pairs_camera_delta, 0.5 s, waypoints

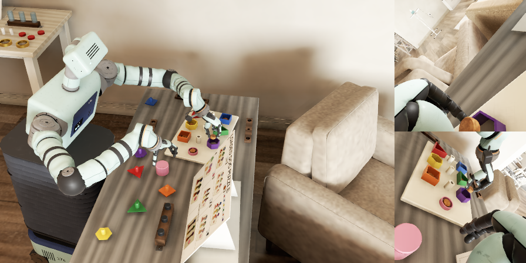R -128 104 1694, -1 78 63, 75 -41 52, 81, tips 13 -8 104, 17 88 105, 3 83 106. L 70 18 1895, -1 79 62, -98 -13 15, 11, tips 14 -22 104, 13 -54 105, 6 -38 53. Base. Camera 1260, 1 -78 -62

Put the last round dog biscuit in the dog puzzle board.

R: thumb thumb_x=+0 thumb_y=-2 thumb_z=+0 index index_x=+0 index_y=+1 index_z=+0 middle middle_x=+0 middle_y=+7 middle_z=-1 | L: position x=+2 y=+6 z=+4 rotation rx=+0.0 ry=+0.0 rz=+0.0 grip=-11 thumb thumb_x=+1 thumb_y=-12 thumb_z=-3 index index_x=+2 index_y=+12 index_z=-3 middle middle_x=+0 middle_y=+0 middle_z=+0 | base forward=+0 left=+0 turn_left=+0.0
